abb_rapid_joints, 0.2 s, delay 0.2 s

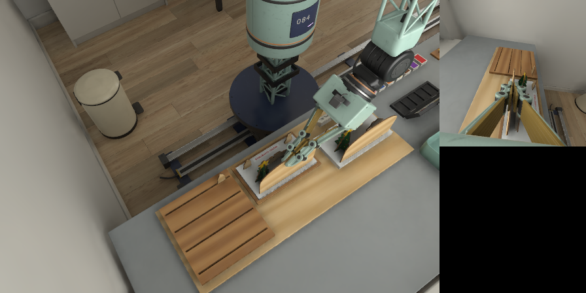R joints 18 49 127 76 -46 -6, 594 -437 139, 0 -74 -67, -100 0 0, 1. Torso joints 148. Camera 895 -783 965, -47 21 -86, 54 84 -8
MoveAbsJ [18.3,48.6,127.4,75.5,-46.5,-5.5], vmax, fine, tool0;
g_MoveTo 1.5;
Set_torso [148.5];

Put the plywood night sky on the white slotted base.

MoveAbsJ [18.3,48.5,127.4,75.4,-46.4,-5.5], vmax, fine, tool0;
g_MoveTo 16.5;
